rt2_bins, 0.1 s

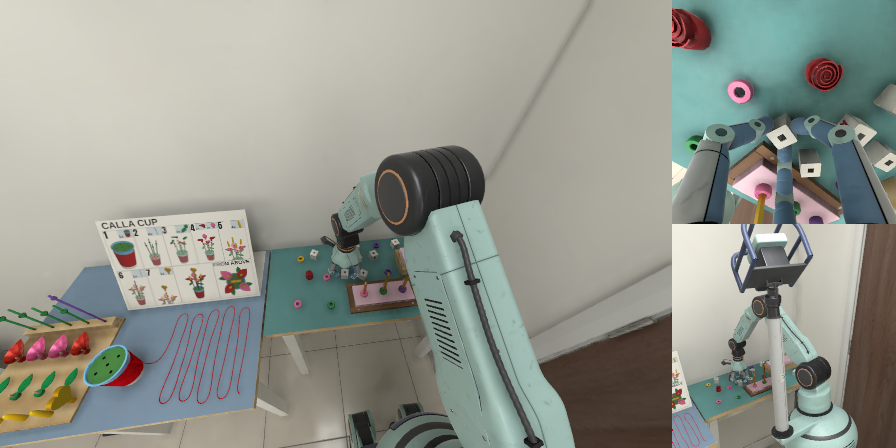R 479 109 824, 0 0 -100, 27 -96 0, 25, tips 0 -22 146, 16 9 145, -18 11 147. Base. Camera 53 199 1523, 69 -9 -72, -13 -99 0

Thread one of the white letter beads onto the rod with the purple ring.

0 128 128 128 128 128 128 237 128 127 129 129 129 128 128 128 128 128 128 128
